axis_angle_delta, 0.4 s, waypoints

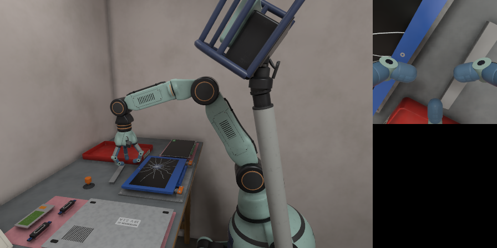R 507 -1 38, -4 0 -100, 100 6 -4, 45, tips 0 -30 133, 26 15 133, -26 16 133. Base. Camera 123 760 435, 16 -95 -26, -99 -17 2

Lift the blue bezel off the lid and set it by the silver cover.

position: -4.1 -0.6 -0.5; rotation: -0.09 0.90 -0.43 10.0; gripper: 4.5; thumb: 0.0 0.0 0.0; index: 0.0 0.0 0.0; middle: 0.0 0.0 0.0
